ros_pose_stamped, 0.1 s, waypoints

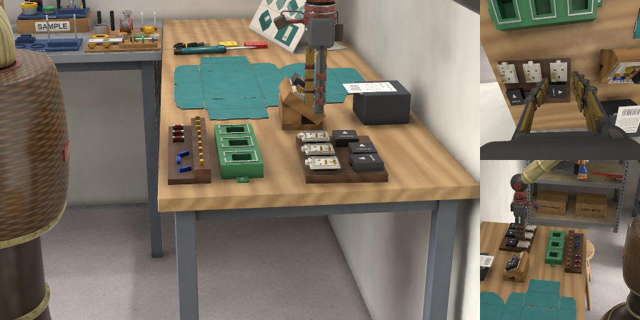R 729 53 111, -1 -1 -100, -3 100 -1, 54. Base. Camera 569 -1565 603, 0 93 -36, 100 0 -1
pose: {position: {x: 0.7285, y: 0.0529, z: 0.1107}, orientation: {x: 0.016, y: -1.000, z: 0.003, w: 0.003}}
gripper: {position: 0.0545}
base: {forward: 0.0000, left: 0.0000, turn_left: 0.000}

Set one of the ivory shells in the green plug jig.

pose: {position: {x: 0.7308, y: 0.0545, z: 0.1076}, orientation: {x: 0.015, y: -1.000, z: 0.001, w: -0.001}}
base: {forward: -0.0001, left: 0.0000, turn_left: 0.000}
